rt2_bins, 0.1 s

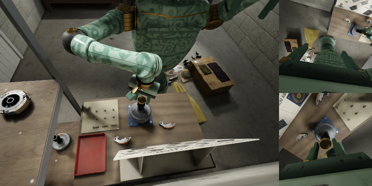R 477 -202 1012, 0 -1 -100, -50 -87 1, 44. L 373 139 1322, 3 -1 -100, 0 -100 1, 110. Base. Camera 781 -286 1527, -55 12 -83, 14 99 6

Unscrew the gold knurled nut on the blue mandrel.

0 128 128 128 128 127 86 153 128 128 128 128 128 128 0 128 128 128
